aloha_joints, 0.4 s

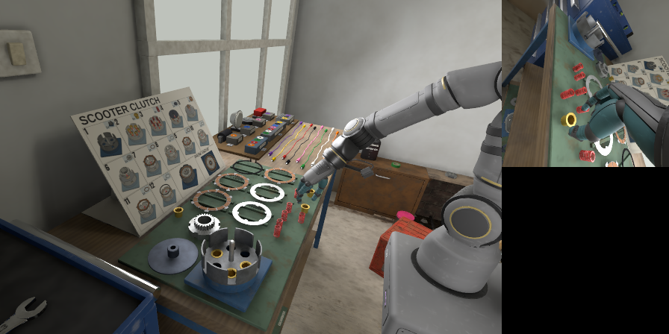R joints 27 -3 6 134 55 40 -114, 405 -33 873, 14 -11 -98, 66 75 0, 21, tips 13 16 105, 13 63 105, 5 37 62. Torso joints 455. Base. Camera 303 620 1279, 35 -82 -45, -90 -42 7
[0.465, -0.049, 0.099, 2.337, 0.960, 0.691, -1.995, 0.26, 0.013, 0.016, 0.105, 0.013, 0.063, 0.105, 0.005, 0.037, 0.062, 0.455, 0.000, 0.000, 0.000]

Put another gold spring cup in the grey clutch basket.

[0.461, -0.004, 0.098, 2.346, 1.011, 0.657, -2.060, 0.26, 0.013, 0.016, 0.105, 0.013, 0.063, 0.105, 0.005, 0.037, 0.062, 0.455, 0.000, 0.000, 0.000]
